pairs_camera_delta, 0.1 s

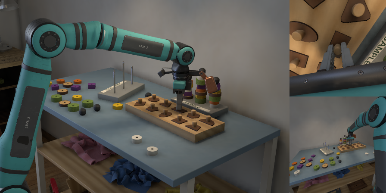R 145 40 1747, -1 94 35, 21 -34 92, 17. Camera 1512, 1 -94 -34

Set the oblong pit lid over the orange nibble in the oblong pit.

position x=+0 y=+1 z=+0 grip=+13
